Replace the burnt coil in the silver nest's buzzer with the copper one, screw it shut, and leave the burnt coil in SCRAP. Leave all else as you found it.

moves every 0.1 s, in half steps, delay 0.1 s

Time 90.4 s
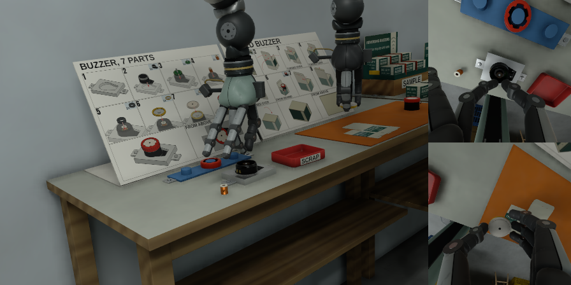C514 R582555540501600503534496594039t500471645i523525647m500528647r477525646e637438558 L511562481500600500559500581004t500512645i523397629m500490647r477397629e482454423

L499530496
L500522497
L500514497
hold
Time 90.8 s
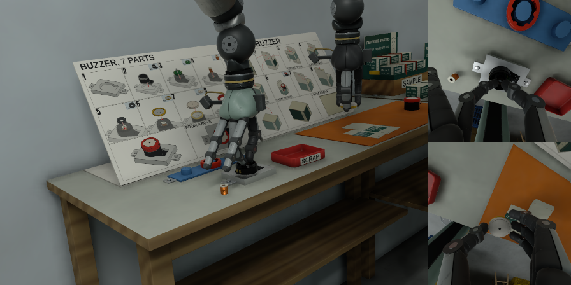C514 R582555540501600504534496594039t500471645i523525647m500528647r477525646e637438558 L511567480500600500559500581004t500512645i523397629m500490647r477397629e483457423

hold
L500500497
L500498497
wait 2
R500498497
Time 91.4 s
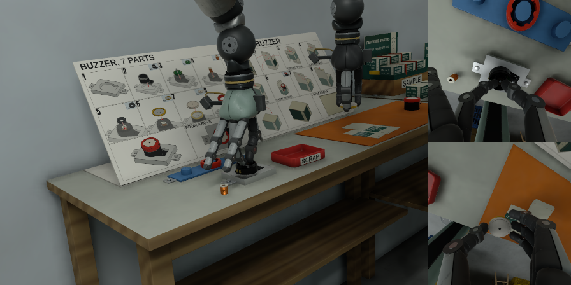C514 R582555540501600504534496594039t500471645i523525647m500528647r477525646e637438558 L511567480500600500559500581004t500511645i523397629m500490647r477397629e483457423

hold
Lt500499500
hold
Lt500498500
Lt500495500
hold
Lt500499499m500502499
Lt500495497i500502502m500511496r500502502
Lt500494497i500505504m500513495r500505504
Lt500493497i500506505m500512495r500506505
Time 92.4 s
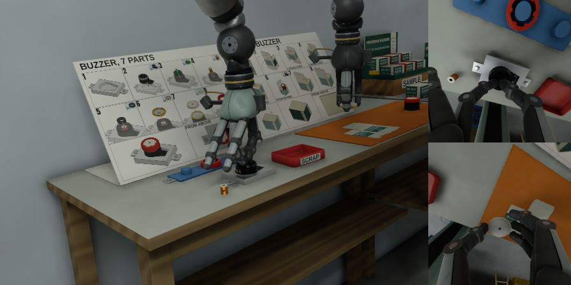C514 R582555540501600504534496594039t500471645i523525647m500528647r477525646e637438558 L511567480500600500559500581000t500508644i523398629m500491646r477398629e483457423

L500496497i500506505m500512495r500506505
L500490497t500492497i500506505m500513494r500506505
L502484499t500491496i500506505m500514493r500506505
L502478499m500515493
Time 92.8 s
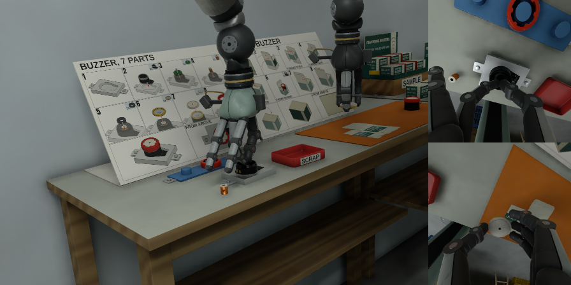C514 R582555540501600503534497594039t500471645i523525647m500528647r477525646e637438558 L511567480500600500559500581000t500508644i523404635m500493646r477404635e483457423

L500474497t500490495i500502501m500516492r500502501
L500474497t500489494i500501501m500517491r500501501
L500482497t500488494i500501501m500518490r500501501
Lm500519490
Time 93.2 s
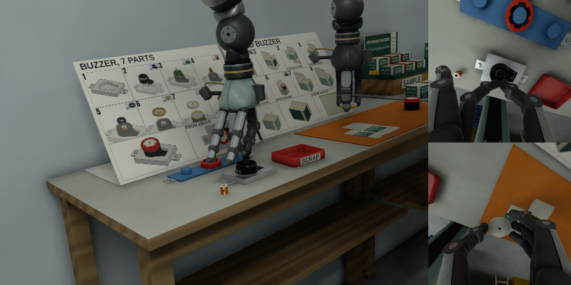C514 R582555540501600503534496594039t500471645i523525647m500528647r477525646e637438558 L511562480500600500559500581000t500508644i523410639m500494646r477410640e482454422

Li500501500r500501500
Li500501500r500501500
L503498498i500502501r500502501
L506486501i500505503r500505503
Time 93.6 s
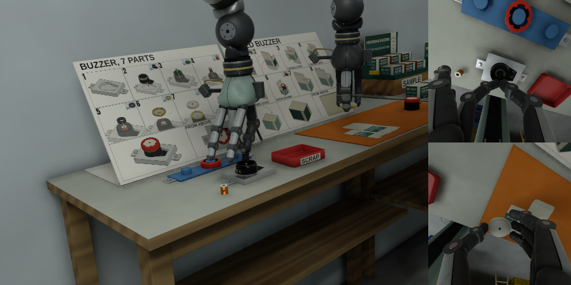C514 R582555540501600503534496594039t500471645i523525647m500528647r477525646e637438558 L511561480500600500559500581000t500508644i523412640m500494646r477412640e481454422

L512476506
L535476523
L561482541
L577490552
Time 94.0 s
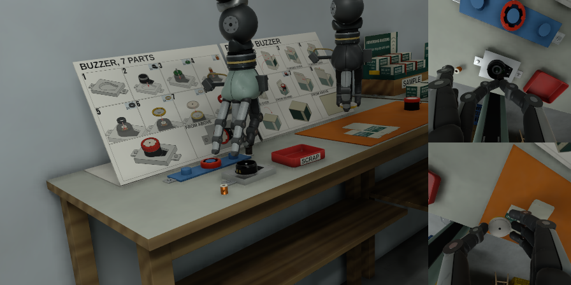C514 R582555540501600504534496594039t500471645i523525647m500528647r477525646e637438558 L514557483500600500559500581000t500508644i523416643m500494646r477416643e483452425

L581496557
L580498555
L577500552
L566512543
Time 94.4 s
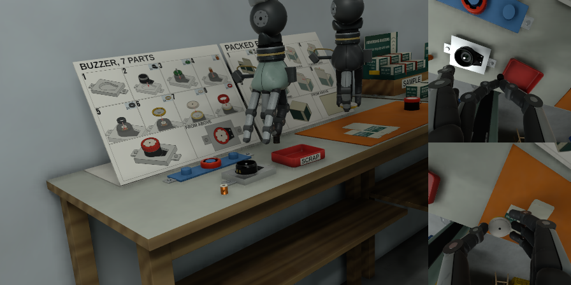C514 R582555540501600503534497594039t500471645i523525647m500528647r477525646e637438558 L531556495500600500559500581000t500508644i523416643m500494646r477416643e495454438

L547524529
L527528515
L508522504
L500512497
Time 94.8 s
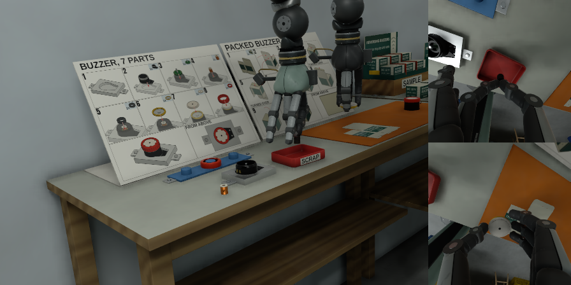C514 R582555540501600503534497594039t500471645i523525647m500528647r477525646e636438558 L542561503500600499559500581000t500508644i523416643m500494646r477416643e507458446

hold
L500498497
hold
hold
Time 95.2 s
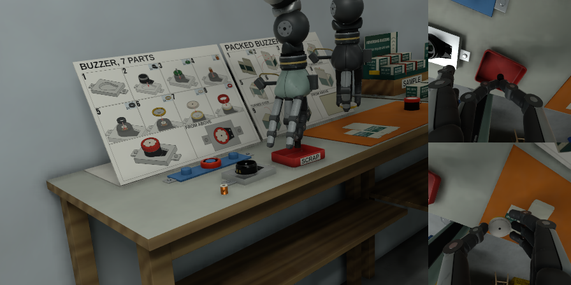C514 R582555540501600504534496594039t500471645i523525647m500528647r477525646e636438558 L542562503500600500559500581000t500508644i523416643m500494646r477416643e507458446

L500502497
L500508497
L500510497
L500510497
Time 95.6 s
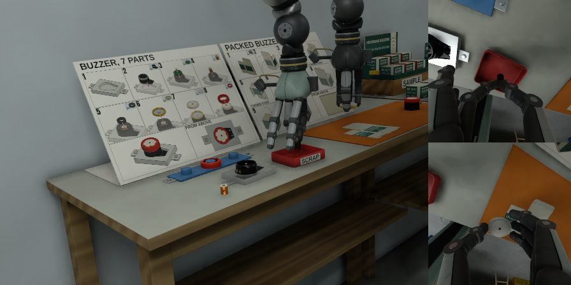C514 R582555540501600504534496594039t500471645i523525647m500528647r477525646e636438558 L542564503500600500559500581000t500508644i523416643m500494646r477416643e508459446

L502510496
L502508496
L500508497
L499508498
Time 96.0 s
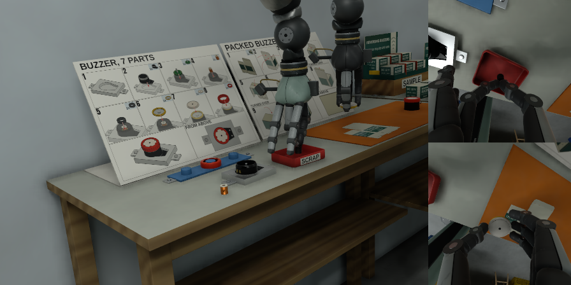C514 R582555540501600503534496594039t500471645i523525647m500528647r477525646e636438558 L542566503500600500559500581000t500508644i523416643m500494646r477416643e509460446

L500510497
L500510497
L500508497
L500508497
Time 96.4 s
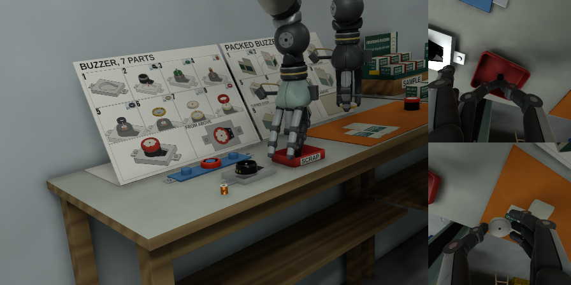C514 R582555540501600503534496594039t500471645i523525647m500528647r477525646e636438558 L542569503500600500559500581000t500508644i523416643m500494646r477416643e510462446

L499510496
L500498497
hold
L500498497
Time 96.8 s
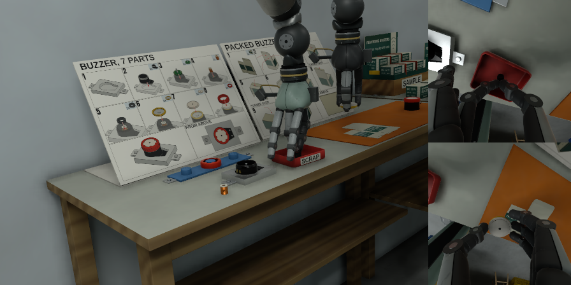C514 R582555540501600504534496594039t500471645i523525647m500528647r477525646e636438558 L542569503500600500559500581000t500508644i523416643m500493646r477416643e510462446

Li500501500r500501500
hold
Li500501500r500501500
Li500501500m500518490r500501500
Lt500492497i500495497m500513494r500495497
Lt500499499i500486492m500503498r500486492
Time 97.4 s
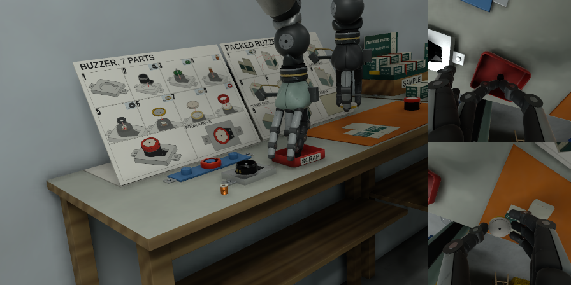C514 R582555540501600504534496594039t500471645i523525647m500528647r477525646e636438558 L542569503500600500559500581000t500508644i523418643m500493646r477418643e510462446

Lt500504501i500484489m500497501r500484489
Li500487491r500487491
Lm500497501
L500496497
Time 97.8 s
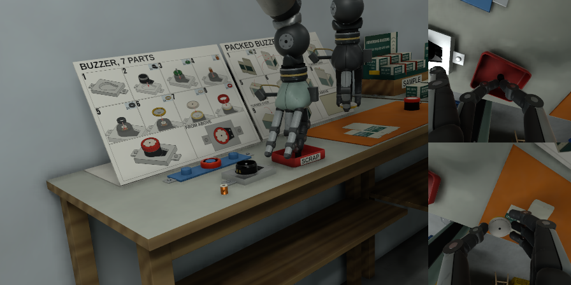C514 R582555540501600504534496594039t500471645i523525647m500528647r477525646e636438558 L542569503500600500559500581000t500510645i523404635m500492646r477404635e510462446

L500492497t500502500i500496496r500496496
L500486497i500496497r500496497
L500478497
L500472497
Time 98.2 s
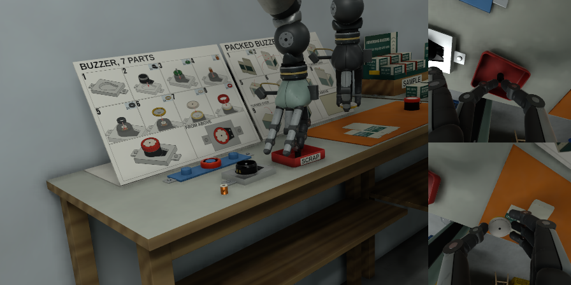C514 R582555540501600503534497594039t500471645i523525647m500528647r477525646e636438558 L542568503500600500559500581004t500512645i523400632m500490647r477400632e509461446

L499468496
L490466487
L472468466t500499500
L450476445
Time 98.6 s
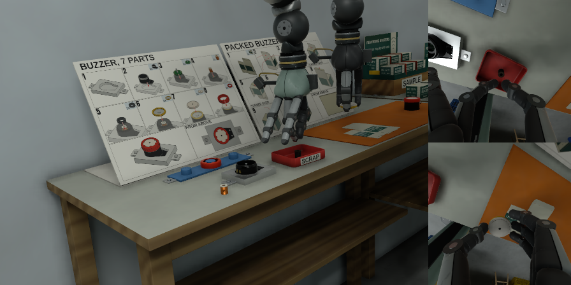C514 R582555540501600503534497594039t500471645i523525647m500528647r477525646e636438558 L541561502500600500559500581004t500512645i523398629m500490647r477398629e506458445

L435486428
L430494425
L429498423
L432500424
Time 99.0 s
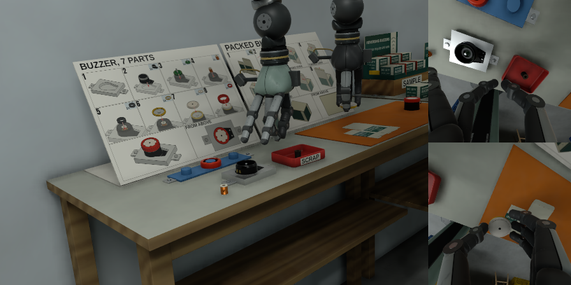C514 R582555540501600503534497594039t500471645i523525647m500528647r477525646e636438558 L528558489500600500559500581004t500511645i523397629m500490647r477397629e490455433

L433500425
L430498425
L433498425
L435500428
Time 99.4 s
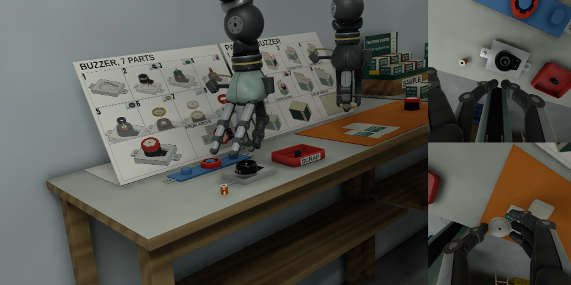C514 R582555540501600503534497594039t500471645i523525647m500528647r477525646e637438558 L513558473500600500559500581003t500511645i523397629m500490647r477397629e478452417

L442504436
L454510450
L473516468
L489516486
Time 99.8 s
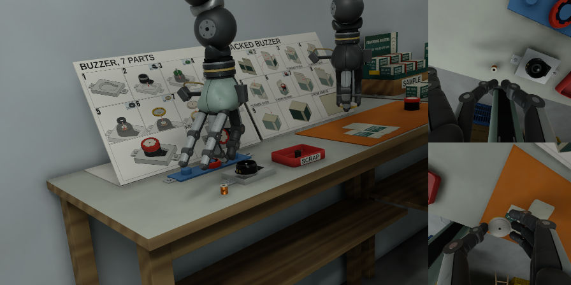C514 R582555540501600504534496594039t500471645i523525647m500528647r477525646e637438558 L500559459500600500559500581003t500511645i523397629m500490647r477397629e471450402

hold
L500502497
hold
hold
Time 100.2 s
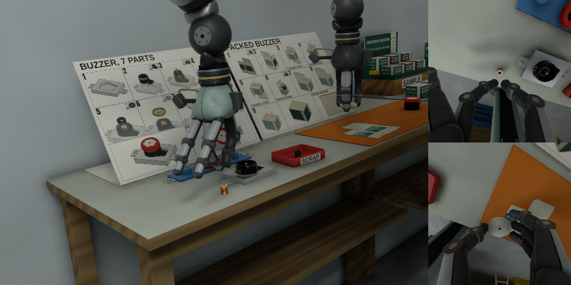C514 R582555540501600503534497594039t500471645i523525647m500528647r477525646e637438558 L499562458500600500559500581003t500511645i523397629m500490647r477397629e471451401

L499510498
L499524498
L498532497
L498534497
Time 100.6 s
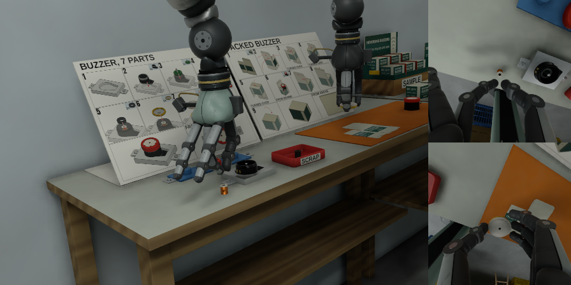C514 R582555540501600504534496594039t500471645i523525647m500528647r477525646e637438558 L499564458500600500559500581003t500511645i523397629m500490647r477397629e471453401

L500528497
L502518496
hold
hold
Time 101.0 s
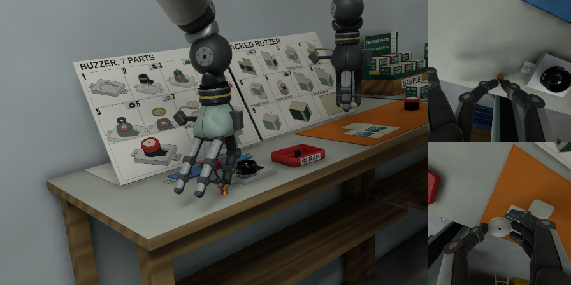C514 R582555540501600503534496594039t500471645i523525647m500528647r477525646e637438558 L498570458500600500559500581003t500511645i523397629m500490647r477397629e473457402

Lt500501500
L499498498
hold
hold
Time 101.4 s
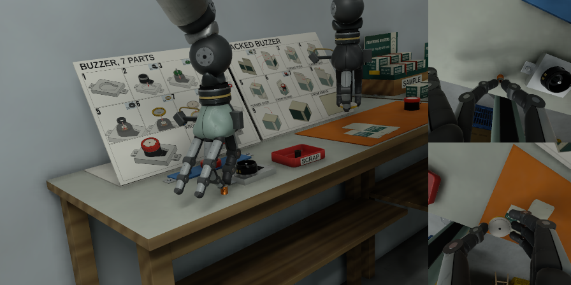C514 R582555540501600503534496594039t500471645i523525647m500528647r477525646e637438558 L498570458500600500559500581004t500512645i523397629m500490647r477397629e473456402

hold
Lt500499501m500502500
Lt500496500m500505500
hold
Lt500495500m500500499
Lt500495498i500501501m500509496r500501501
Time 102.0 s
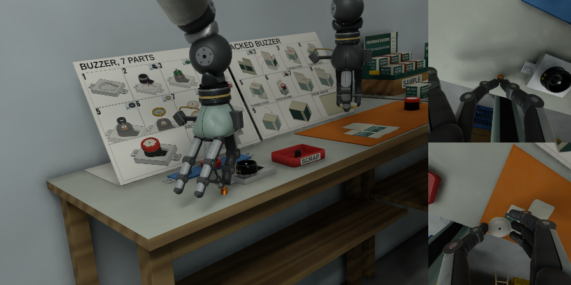C514 R582555540501600504534496594039t500471645i523525647m500528647r477525646e637438558 L498570458500600500559500581000t500510645i523397629m500492647r477397629e473456402

Lt500491496i500506505m500516493r500506505
Lt500488494m500522489
L500496497i500506505r500506505
L502490499i500506505r500506505
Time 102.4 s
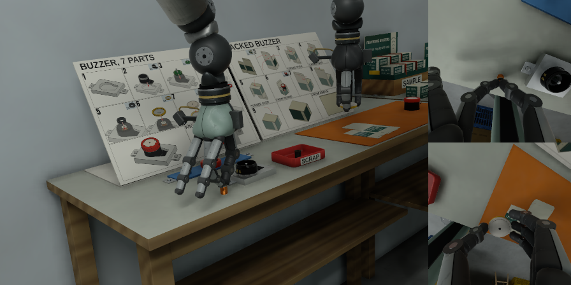C514 R582555540501600504534496594039t500471645i523525647m500528647r477525646e637438558 L498570458500600500559500581000t500508645i523401633m500493647r477401633e473456402

L502484499t500489495i500506505m500519491r500506505
L502482496t500493497i500507505m500513494r500507505
L502482496t500495497i500506504m500510495
L500482497i500503502
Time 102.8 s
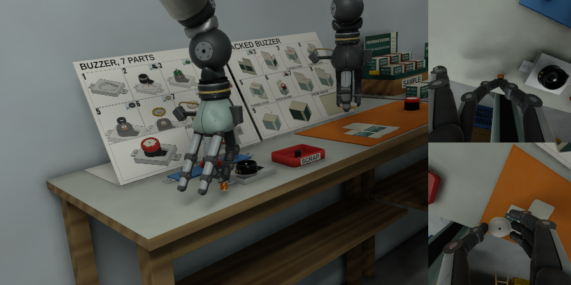C514 R582555540501600503534497594039t500471645i523525647m500528647r477525646e637438558 L498567458500600500559500581000t500508645i523408638m500493647r477408638e472455401

L499488498i500504502r500504502
Lr500504502
L500498497i500503502r500504502
Li500504502m500510496r500505502
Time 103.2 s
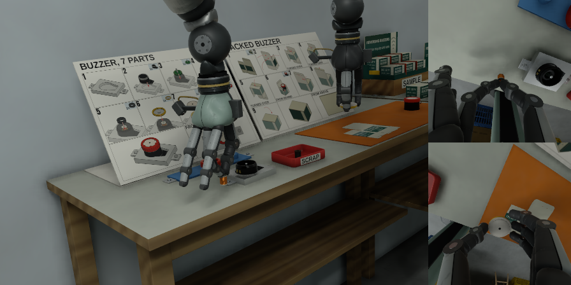C514 R582555540501600503534496594039t500471645i523525647m500528647r477525646e637438558 L498565458500600500559500581000t500509645i523414641m500494646r477414642e472453401

L500496497
L500486497i500502501r500505502
L504472502i500502501r500504502
L513460520
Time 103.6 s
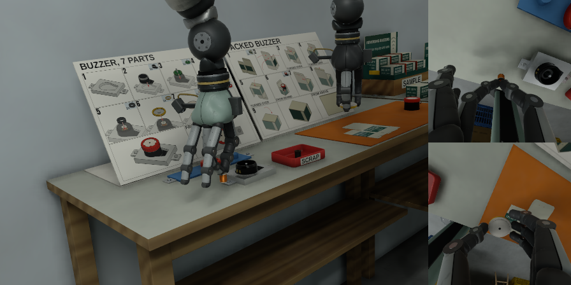C514 R582555540501600504534496594039t500471645i523525647m500528647r477525646e637438558 L498563458500600500559500581000t500509645i523417643m500494647r477420644e471453401

L524456542
L536470563
L543490573
L542500569
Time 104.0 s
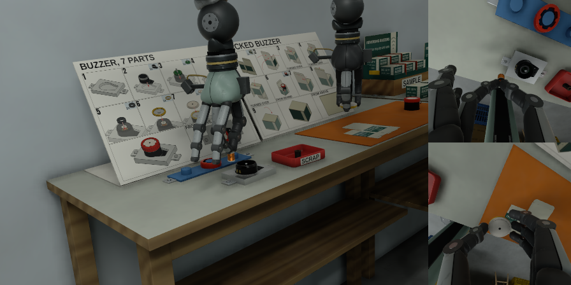C514 R582555540501600504534496594039t500471645i523525647m500528647r477525646e637438558 L504556469500600500559500581000t500509645i523418644m500494647r477422645e473450409

L534502557
L522504536
L512506516
L504504505
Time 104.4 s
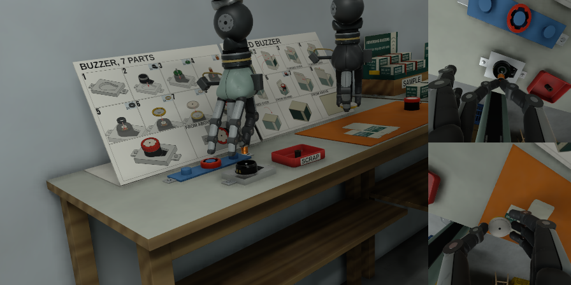C514 R582555540501600503534497594039t500471645i523525647m500528647r477525646e637438558 L511557480500600499559500581000t500509645i523418644m500494647r477422645e480452421

hold
hold
hold
L500500497
L500504497
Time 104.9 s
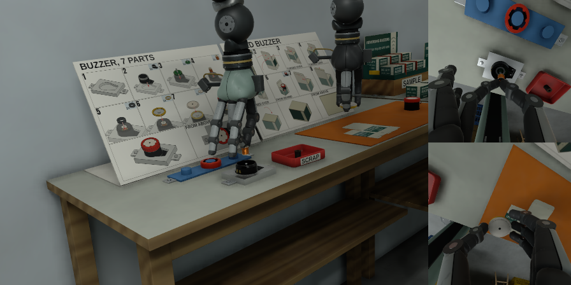C514 R582555540501600503534496594039t500471645i523525647m500528647r477525646e637438558 L511558480500600500559500581000t500509645i523418644m500494647r477422645e481452422

L502508496
L502510496
L499510496
L499508496
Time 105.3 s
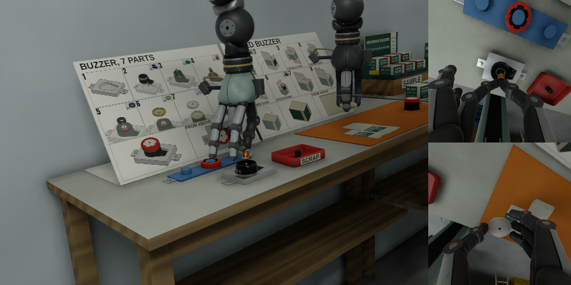C514 R582555540501600504534496594039t500471645i523525647m500528647r477525646e637438558 L511560480500600500559500581000t500509645i523418644m500494647r477422645e481453422

L502508496
L502508496
L500508497
L499508498
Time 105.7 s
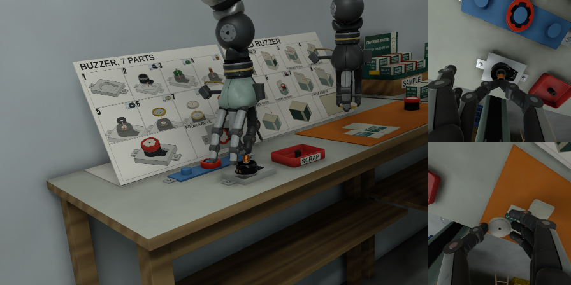C514 R582555540501600503534496594039t500471645i523525647m500528647r477525646e637438558 L511562480500600500559500581000t500509645i523418644m500494647r477422645e481455422

L500510497
L500510497
L500508497
L502508496
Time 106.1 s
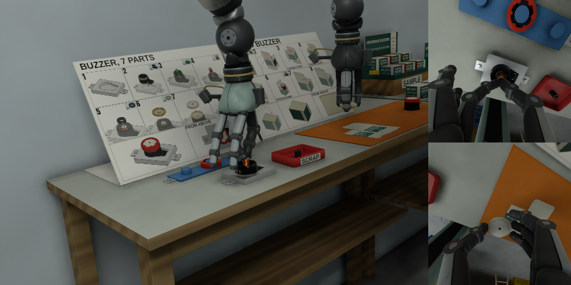C514 R582555540501600503534496594039t500471645i523525647m500528647r477525646e637438558 L511564480500600500559500581000t500509645i523418644m500494647r477422645e482456422

L502508496
L500510497
L499508498
L500508497
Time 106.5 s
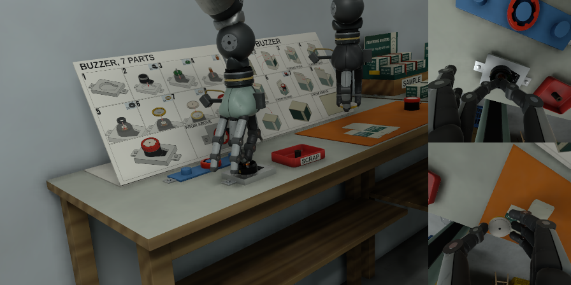C514 R582555540501600504534496594039t500471645i523525647m500528647r477525646e637438558 L511567480500600500559500581000t500509645i523418644m500494647r477422645e483457422

L500506497
L500498497i500501500
Lt500492497m500512495
Li500502501
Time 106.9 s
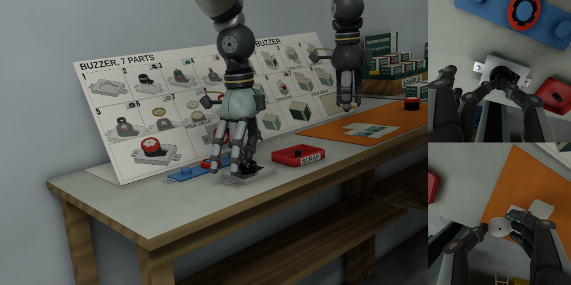C514 R582555540501600504534496594039t500471645i523525647m500528647r477525646e637438558 L511567480500600500559500581000t500509645i523419644m500494647r477422645e483458422

Li500503501
hold
hold
hold
Lt500494497i500496498m500509495r500497498
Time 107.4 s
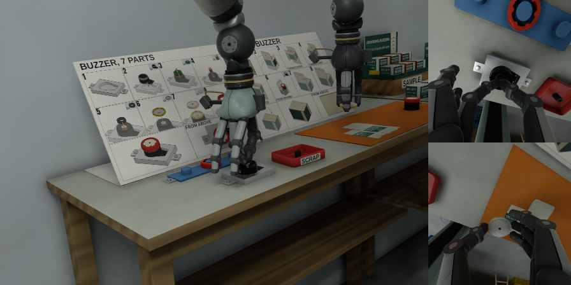C514 R582555540501600504534496594039t500471645i523525647m500528647r477525646e637438558 L511567480500600500559500581000t500509645i523423645m500494647r477422645e483458422

Lt500498499i500485492m500503498r500487493
Lt500502500i500484491m500497500r500480488
Lt500503500i500482489m500496500
Li500486490r500487491
Lr500492494
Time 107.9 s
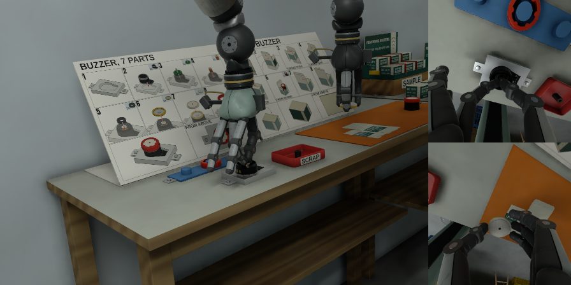C514 R582555540501600503534496594039t500471645i523525647m500528647r477525646e637438558 L511567480500600500559500581000t500510645i523407637m500492647r477405635e483458422

R492498489500496500500 L500492497
R479498479500490500500 L500484497
R458498461500480500500 L498472497i500499499
R440500445500474500500 L494464492
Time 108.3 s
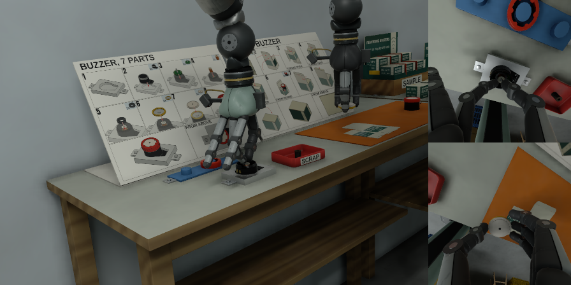C514 R580555538500600503531497595039t500471645i523525647m500528647r477525646e634438559 L511565480500600500559500581004t500512645i523398630m500490647r477399630e482457422

R428500435502470499500 L472464473r500498498
R424500433502470499500 L444468450
R424500433500470500500e392512490 L425476434
R425498431500472500500e395508484 L418486429
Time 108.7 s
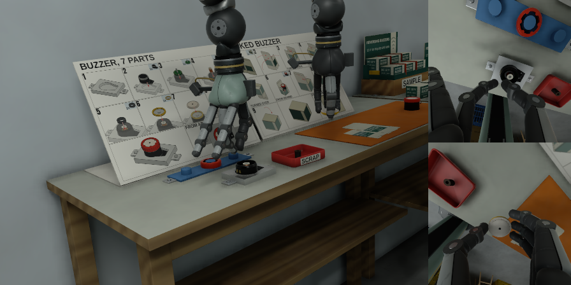C514 R565556526500600504510496599039t500471645i523525647m500528647r477525646e613442559 L504558475500600500559500581004t500512645i523399630m500490647r477399631e477452415

R426498433501472502500e398512475 L419492426
R426500433501470502500e397510468 L416492426
R425500431500470500500 L416492426
R424500433500470500500 L416494426
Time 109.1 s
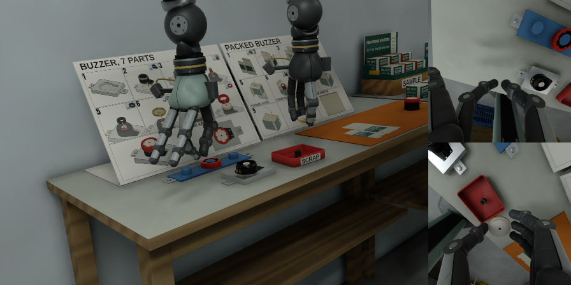C514 R548556511499600504488496599039t500471645i523525647m500528647r477525646e591444554 L486556459500600500559500581004t500512645i523399630m500490647r477399631e469447398

R424500433498470501500 L421494432
R424500433498470501500 L431494439
R425500431500470500500 L449494453
R425500431501470502500 L468494471
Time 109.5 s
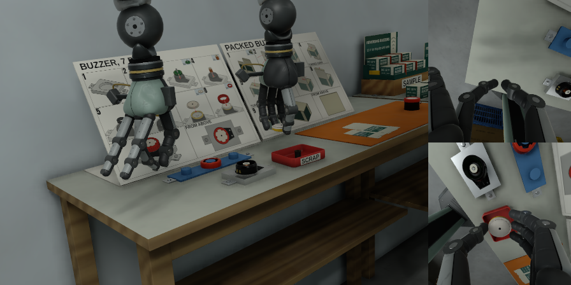C514 R531556497498600503466497594039t500471645i523525647m500528647r477525646e571446544 L469555445500600500559500581004t500512645i523399630m500490647r477399631e466443383

R431500439501470502500 L485496487
R440500448500470500500
R457500463498474501500
R473498475500480503500
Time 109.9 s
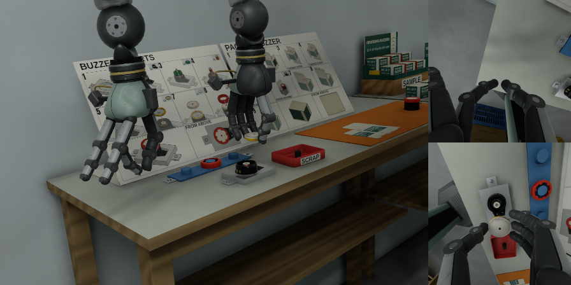C514 R515557484498600503446497584039t500471645i523525647m500528647r477525646e556447530 L464555441500600500559500581004t500512645i523399630m500490647r477399631e465442379

R489498488501490502500
hold
hold
hold
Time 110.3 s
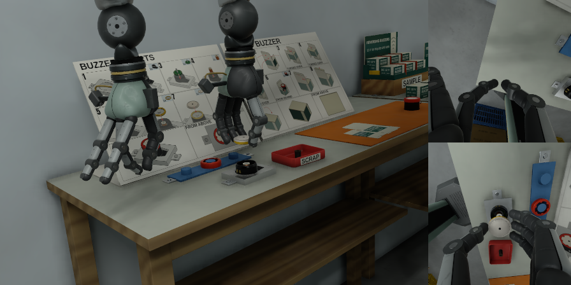C514 R511557480497600503438496578039t500471645i523525647m500528647r477525646e553446526 L464555441500600500559500581004t500512645i523399630m500490647r477399631e465442379

hold
hold
R505500504 L504498502
hold
hold
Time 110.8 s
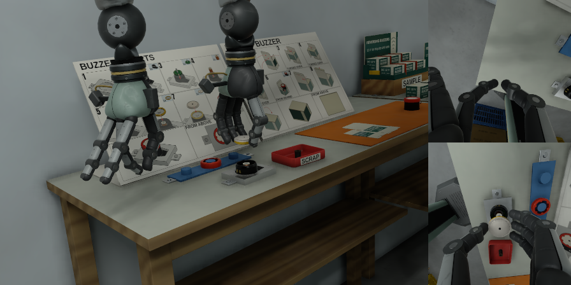C514 R511557480497600503438496579039t500471645i523525647m500528647r477525646e553446527 L464555441500600500559500581004t500512645i523399630m500490647r477399631e466442379

hold
R503512500 L503498500
R503528500499500498500
R503542500
R501544502499500498500e492516483
